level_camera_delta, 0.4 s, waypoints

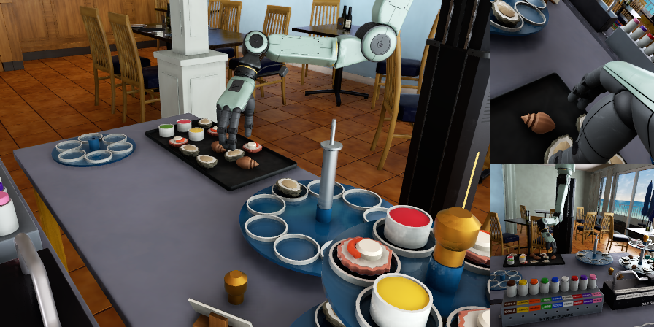R -13 431 1086, 0 100 0, -49 0 -87, 85, tips 19 4 149, 31 108 150, 8 107 150, -13 48 79. Base. Camera 517, 1 43 90, 100 -1 0

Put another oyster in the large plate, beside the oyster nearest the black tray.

R484519532500496500501t500500500i500500500m500500500r500500500 B500500500
